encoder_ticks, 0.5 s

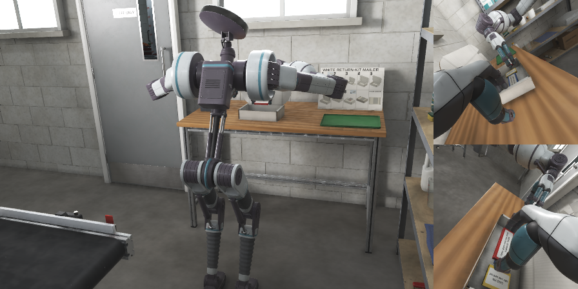R joints 99 40 -69 100 96 -67 -32, 701 -25 942, -1 2 -100, 6 100 2, 90, tips 21 4 153, 30 113 154, 5 114 155. L joints 92 49 -56 81 118 -78 -67, 769 225 954, -1 -27 -96, 2 96 -27, 61, tips 21 -17 153, 30 -98 154, 5 -99 154. Torso joints 413. Base. Camera -1723 -639 1519, 88 34 -33, 34 -94 -5
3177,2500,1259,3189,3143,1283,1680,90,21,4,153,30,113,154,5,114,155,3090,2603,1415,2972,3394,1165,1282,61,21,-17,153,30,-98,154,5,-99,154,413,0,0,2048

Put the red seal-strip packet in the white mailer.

3123,2463,1232,3168,3082,1339,1676,75,22,16,154,29,106,155,6,111,155,3090,2603,1416,2972,3394,1165,1282,61,21,-17,153,30,-99,154,5,-99,154,413,0,0,2048
